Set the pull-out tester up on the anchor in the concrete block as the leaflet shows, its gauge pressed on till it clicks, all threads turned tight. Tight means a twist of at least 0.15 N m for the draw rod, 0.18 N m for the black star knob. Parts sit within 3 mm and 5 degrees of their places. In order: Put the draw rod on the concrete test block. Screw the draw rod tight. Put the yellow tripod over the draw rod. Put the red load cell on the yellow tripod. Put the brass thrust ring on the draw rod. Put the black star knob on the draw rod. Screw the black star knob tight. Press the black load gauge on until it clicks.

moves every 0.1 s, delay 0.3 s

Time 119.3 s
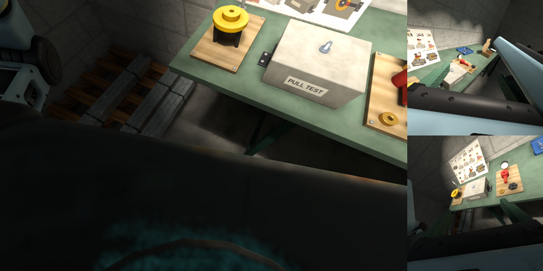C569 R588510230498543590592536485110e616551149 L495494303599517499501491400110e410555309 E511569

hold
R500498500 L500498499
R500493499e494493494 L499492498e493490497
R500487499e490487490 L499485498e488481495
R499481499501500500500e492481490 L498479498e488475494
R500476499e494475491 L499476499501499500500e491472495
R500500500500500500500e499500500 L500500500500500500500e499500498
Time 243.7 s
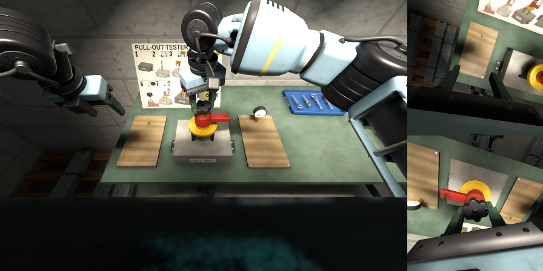C553 R498580335499600501412500453049e571536308 L431577325497595532600501507068e367527266 E500553

R501500500499554501500e499495500
R501500500499554501500
R501500500499554501500
R501500500499555502500
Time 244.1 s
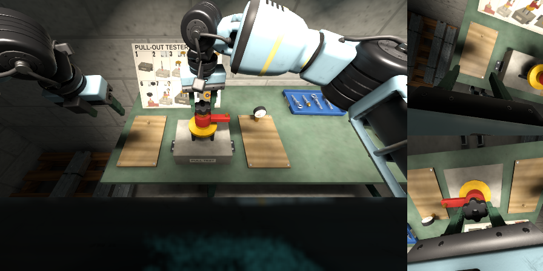C553 R498580335499600501400499496049e571536308 L431577325497595532600501507068e367527266 E500553

R502500500500554502500
R502500500500554502500
R502500500500555502500
R502500499501555502500e505495499
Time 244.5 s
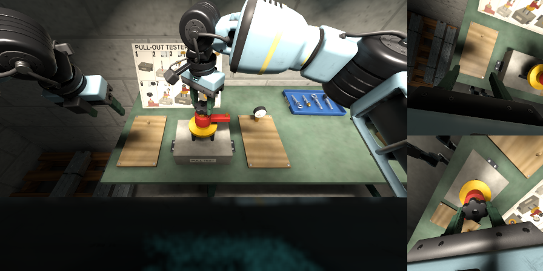C553 R498580335501600501430500571049e571534308 L431577325497595532600501507068e367527266 E500553

R502500499501555502500
R502500499501555502500
R503500499501554501500
R502499498501554501500
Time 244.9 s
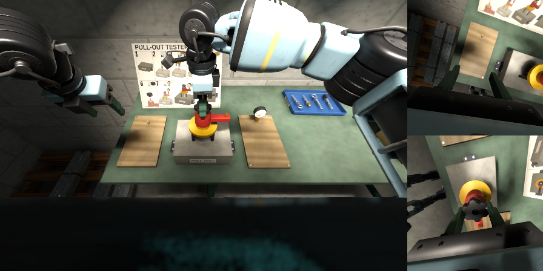C553 R498580335500600500505500600049e570533307 L431577325497595532600501507068e367527266 E500553

R502499498501555501500
R502499498501554501500
R502499498500554501500e502492498
R502499498500555501500
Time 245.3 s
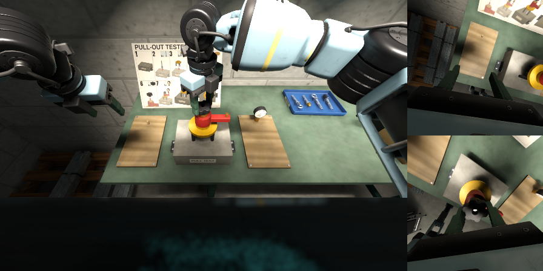C553 R498580335499600500583501555049e571531307 L431577324497595532600501507068e367527266 E500553

R501499497500556501500
R501499497500556501500
R501499497500556501500
R501499498500554502500
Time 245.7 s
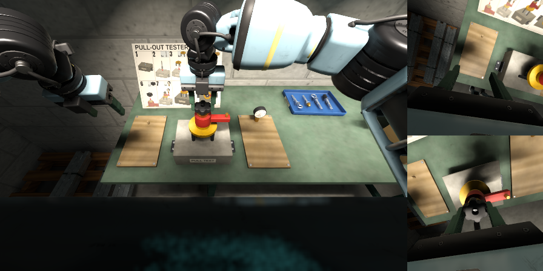C553 R498581335500600501599500487049e571529307 L431577325497595532600501507068e367527266 E500553

R500499498500542502500
R500499498500529502500
R500499498500516501500
hold
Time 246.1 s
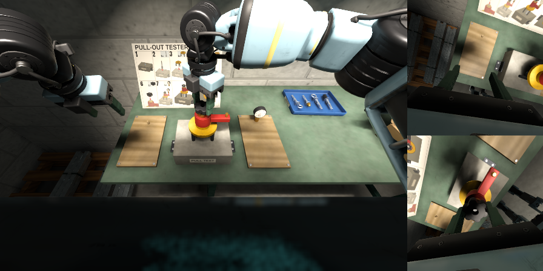C553 R498581335500600501562500421049e571527306 L431577325497595532600501507068e367527266 E500553

R500499497500506501500
hold
hold
R499499498500505501520
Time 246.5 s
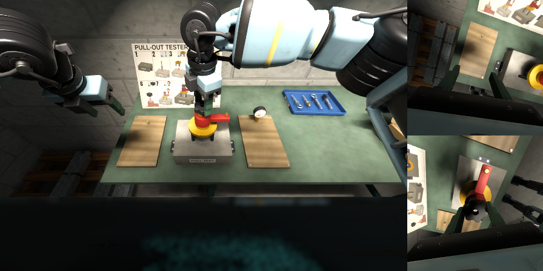C553 R499580335500600501550501413049e571526306 L431577325497595532600501507068e367527266 E500553

hold
hold
R500500500
hold
hold
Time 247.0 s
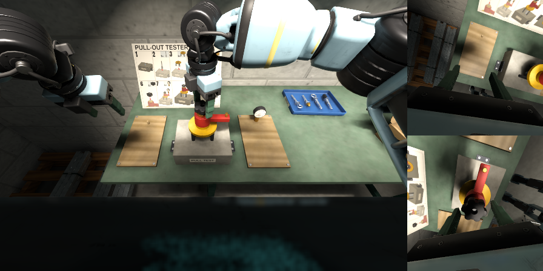C553 R498580335499600501547501412069e571526307 L431577325497595532600501507068e367527266 E500553

hold
R500488500
R502477501500499500516
R512478507501495498500
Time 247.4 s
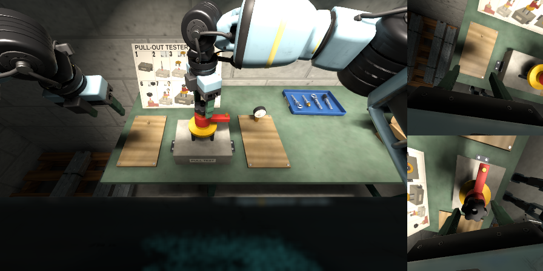C553 R498580335499600501546501411069e571526306 L431577325497595532600501507068e367527266 E500553

R524486514502490497500
R536496520503484496500
R544503525504480495500
R545511525504480495500
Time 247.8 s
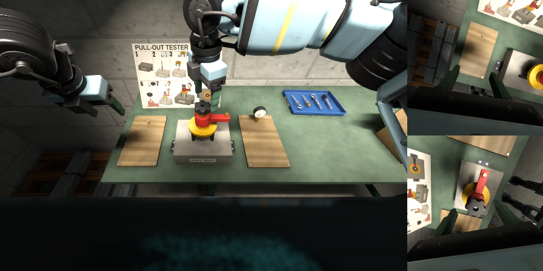C553 R504572338501600502553501415085e574523305 L431577325497595532600501507068e367527266 E500553

R541516523505481496500
R541522524506480496500e529509494
R544526526507478496500e531511492
R546528527507477496500
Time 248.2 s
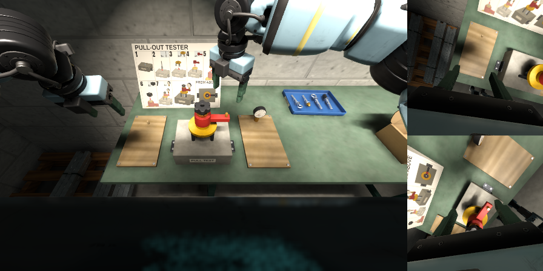C553 R520575348505599509573502432085e582524304 L431577325497595532600501507068e367527266 E500553

R548528527508477496500
R547529527507477497500
R545527527507477497500
R540524523507479497500
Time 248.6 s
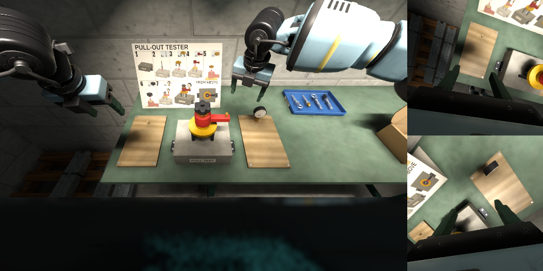C553 R539586359506598521592503460085e596529301 L431577325497595532600501507068e367527266 E500553

R533522519506483497500
R523521513504489498500
R513521508502493499500
R505517503
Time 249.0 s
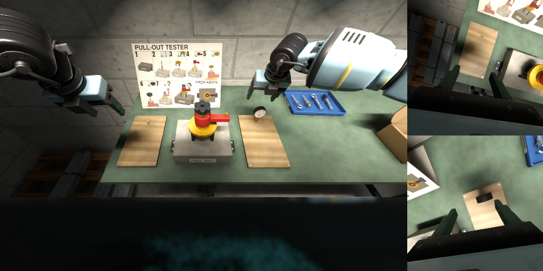C553 R558598370501595532600502492085e608537295 L431577325497595532600501507068e367527266 E500553

R501512501
R500506500
hold
hold
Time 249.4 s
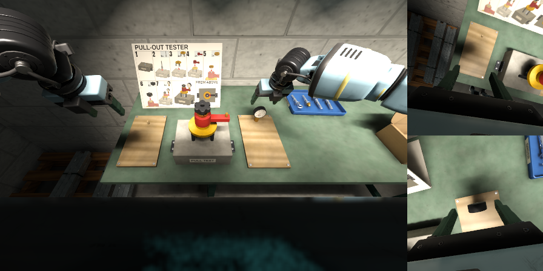C553 R563606374499594535600500501085e611542294 L431577325497595532600501507068e367527266 E500553

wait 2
R500506500500500500484
R500513499e499502501
R501520499
R501523500501500501500
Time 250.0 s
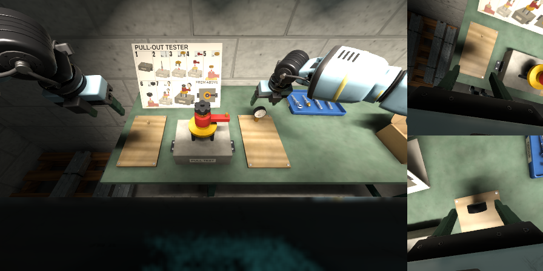C553 R563607374499594535600500501085e611543294 L431577325497595532600501507068e367527266 E500553

R500524500
R500519500
R500512500
R500506500
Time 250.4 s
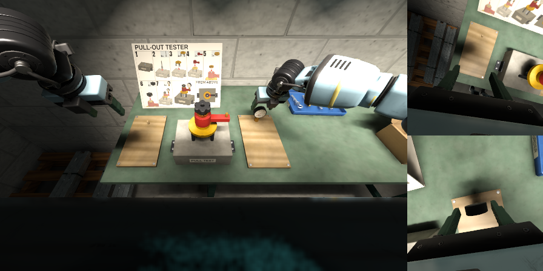C553 R563615373499594535600501501069e610546294 L431577325497595532600501507068e367527266 E500553

hold
hold
R500500500500500500460
R500500500500500500460
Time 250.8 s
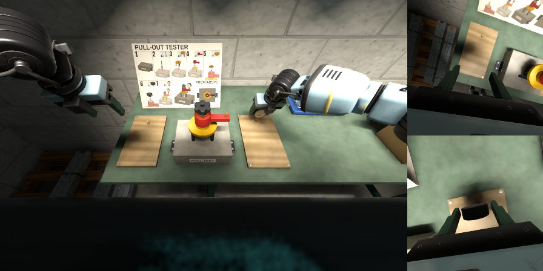C553 R563621373498593536600501501069e610549294 L431577325497595532600501507068e367527266 E500553

R500500500500500500460
R500500500500500500460
R500500500500500500490
R500500500500500500490
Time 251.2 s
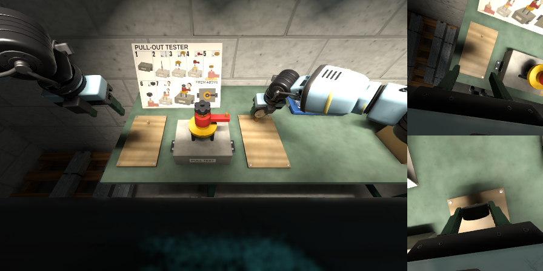C553 R563621373498593536600501501055e610549294 L431577325497595532600501507068e367527266 E500553

R500500500500500500490
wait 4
R500491500
R500480500
R500468500
R499461499
R496461497
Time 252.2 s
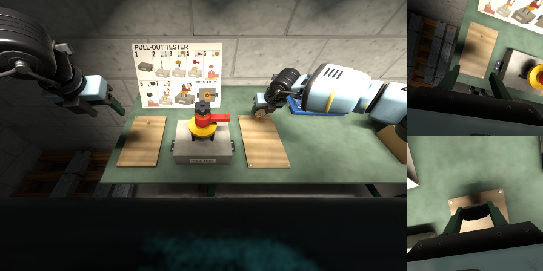C553 R563617373498593536600501501054e610547294 L431577325497595532600501507068e367527266 E500553

R491467493e500482499
R482471486e499482499
R475471480
R468467475
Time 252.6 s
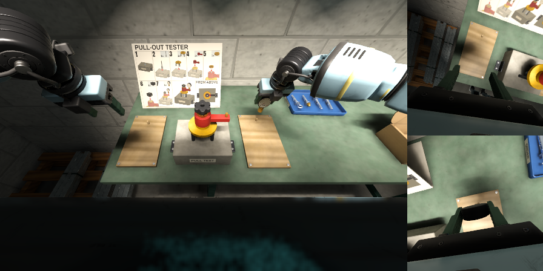C553 R562603372498593536600501501054e612542293 L431577325497595532600501507068e367527266 E500553

R464463472500501500500
R462462470
R462463470
R465465473499500499500e483476505
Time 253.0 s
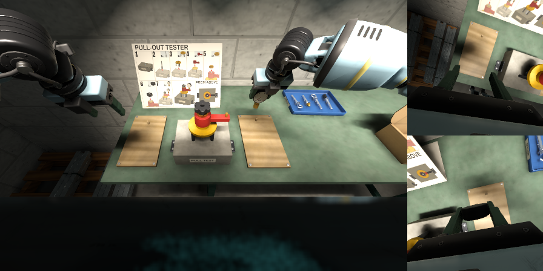C553 R551589363499593536600501501054e611534293 L431577325497595532600501507068e367527266 E500553

R468469475e482477505
R468476475e482482505
R468485474e483487505
R468494475e481490506
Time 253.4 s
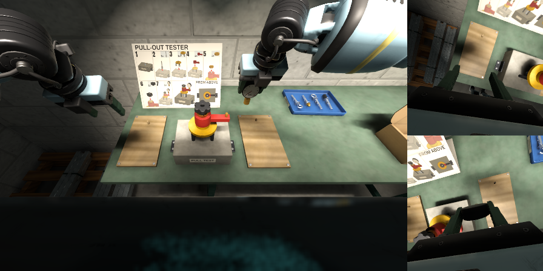C553 R535573350500593536600500500054e605525295 L431577325497595532600501507068e367527266 E500553

R471502477
R482506486
R493508495
R499506499
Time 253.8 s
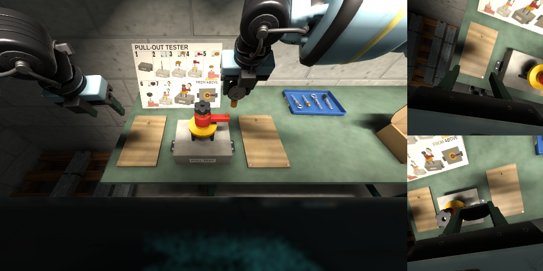C553 R520569338500593536600500500054e595518298 L431577325497595532600501507068e367527266 E500553

R500503500
hold
hold
hold
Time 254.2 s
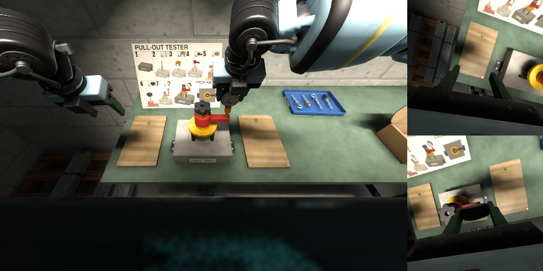C553 R518571336500594535600500500054e594519299 L431577325497595532600501507068e367527266 E500553

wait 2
R500501500
R500502500500501501500
R500504500
R500506501
R500506500
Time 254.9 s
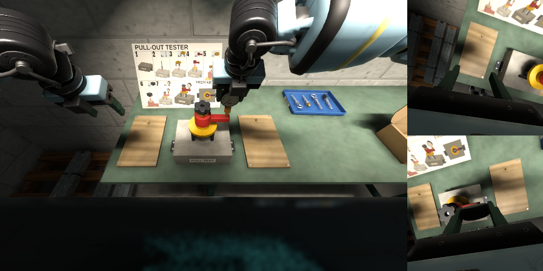C553 R518572336500594535600500500054e594519299 L431577325497595532600501507068e367527266 E500553

R500506500
R500505500
R500505500
R500505500
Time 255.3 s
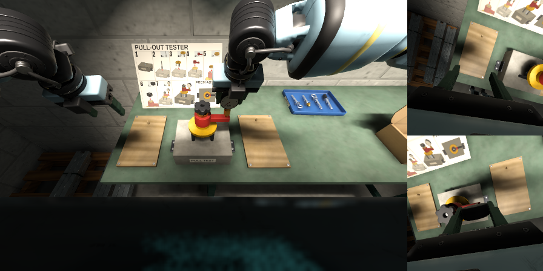C553 R518574336500594535600501499054e594521299 L431577325497595532600501507068e367527266 E500553

R500507500
R500507500
R500509500
R500511501500500500500
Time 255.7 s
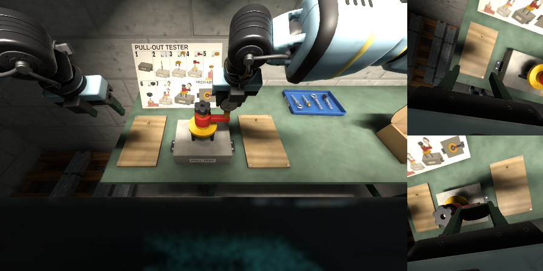C553 R518577336500594535600501499054e594522300 L431577325497595532600501507068e367527266 E500553

R500512501
R500512500
hold
R500513500
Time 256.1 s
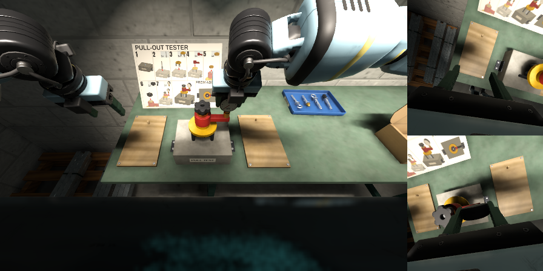C553 R518577337499593537600501499055e594522300 L431577325497595532600501507068e367527267 E500553

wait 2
R500511500
R500510500
R500507500
R500503500
R500500500
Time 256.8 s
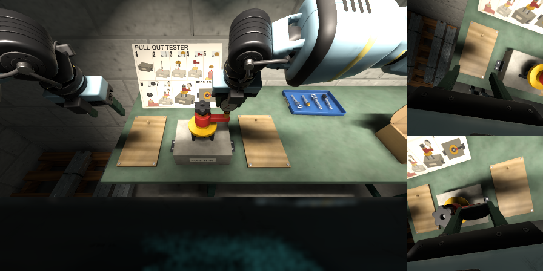C553 R518577337499593538600501499054e594522300 L431577325497595532600501507068e367527267 E500553

R500498499
R500497500
R500496500499500500500
hold
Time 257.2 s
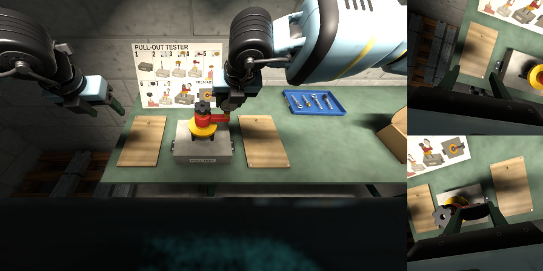C553 R518577336499593536600501499054e594522299 L431577325497595532600501507068e367527266 E500553

hold
R500497500500500500515
hold
hold
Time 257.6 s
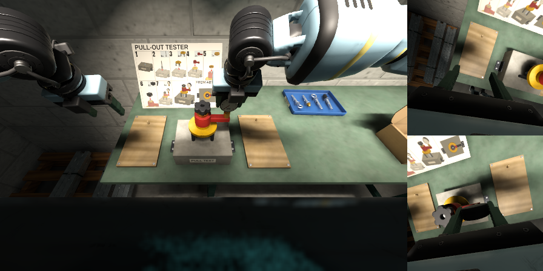C553 R518577336499594535600501499054e594522299 L431577325497595532600501507068e367527266 E500553

hold
hold
hold
hold
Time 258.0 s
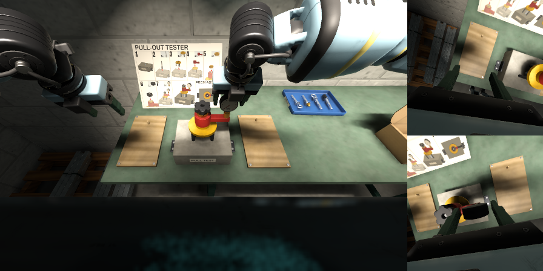C553 R518576337499593536600501499069e594522300 L431577325497595532600501507068e367527266 E500553

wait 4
R500501499
hold
hold
hold
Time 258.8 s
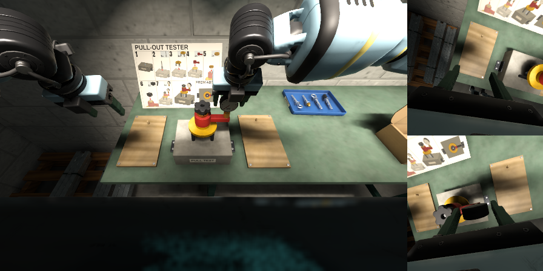C553 R518576336499594535600501499069e594522300 L431577325497595532600501507068e367527266 E500553

R500492500
R500483500
R500472500e499484495
R504467500
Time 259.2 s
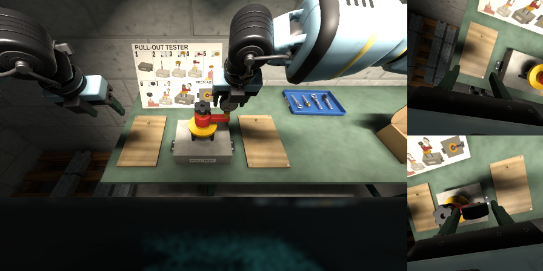C553 R518575336499594535600501499069e594521299 L431577325497595532600501507068e367527266 E500553

R518473496
R533487492
R538498491499501500500
R537506492
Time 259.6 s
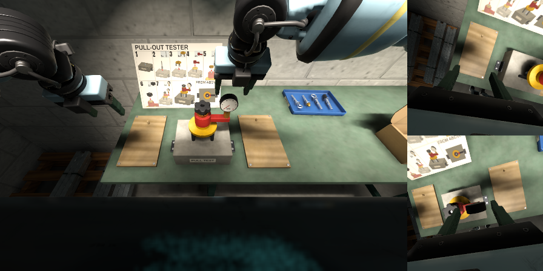C553 R520564336499593536600501499069e595516298 L431577325497595532600501507068e367527266 E500553

R540514491
R545518489499501500500e539514474
R551520488498501500500e541515468
R551520488
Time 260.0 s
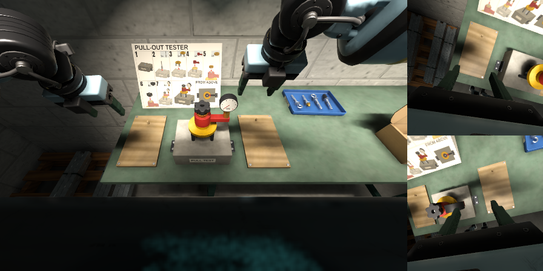C553 R536564332500594535600501498069e608518291 L431577325497595532600501507068e367527266 E500553

R544518489499501500500
R534514492
R520509496499501499500
R509505497
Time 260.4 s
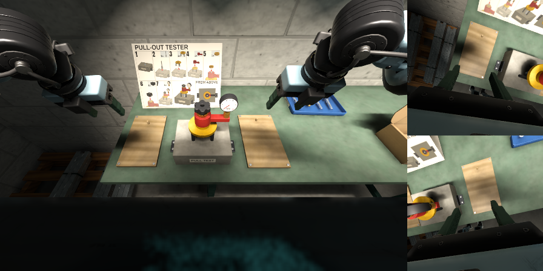C553 R558572327500594534600501497069e626525277 L431577325497595532600501507068e367527266 E500553

hold
hold
hold
hold
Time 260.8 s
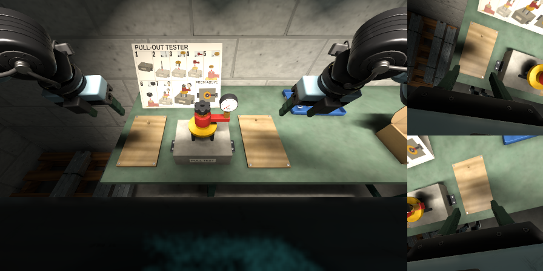C553 R566576325501595533600501496069e633530269 L431577325497595532600501507068e367527266 E500553

hold
R500499501
hold
hold
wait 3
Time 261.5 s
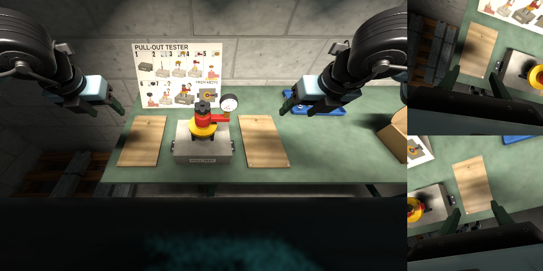C553 R566575326501595533600501496069e633530270 L431577325497595532600501507068e367527266 E500553

hold
hold
hold
hold
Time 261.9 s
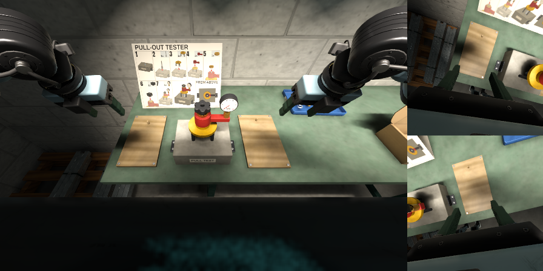C553 R566575326501595533600501496069e633530270 L431577325497595532600501507068e367527266 E500553

hold
hold
hold
hold
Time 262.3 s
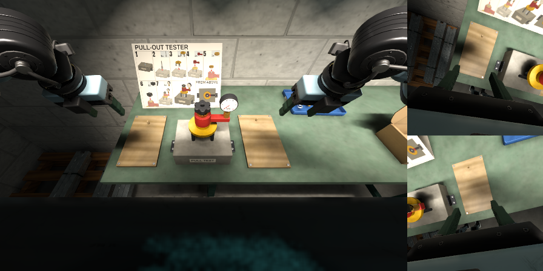C553 R566575326501595533600501496069e633530270 L431577325497595532600501507068e367527266 E500553

done
